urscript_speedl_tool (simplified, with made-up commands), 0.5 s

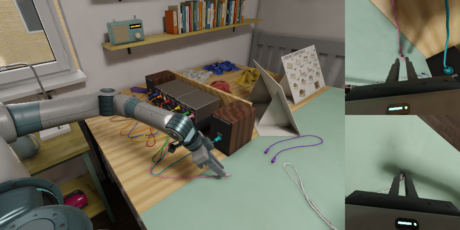R 480 551 239, -18 98 11, -54 0 -84, 16. L 147 559 485, 57 82 1, -1 0 100, 21. Base. Camera 595, -3 53 85, 100 7 0

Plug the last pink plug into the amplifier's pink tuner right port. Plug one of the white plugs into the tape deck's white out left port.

right: speedl(in_tool([0.010, -0.004, 0.043, 0.00, 0.09, -0.01]), a=5)
right: rq_move(255)
left: speedl(in_tool([0.002, 0.000, 0.030, -0.01, -0.01, 0.01]), a=5)
left: rq_move(255)
set_base([0.000, 0.000, 0.000])
